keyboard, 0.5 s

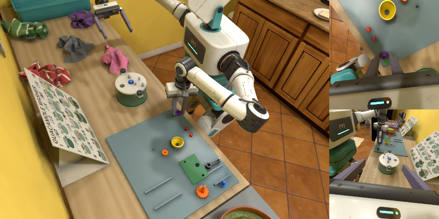R -198 651 1073, 49 43 -76, -84 0 -54, 128. L 108 812 701, 0 100 0, -98 0 -18, 32. Base. Camera 893, 4 75 66, 100 -6 0

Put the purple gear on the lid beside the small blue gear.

L> a91 r51 w67 q13 x10
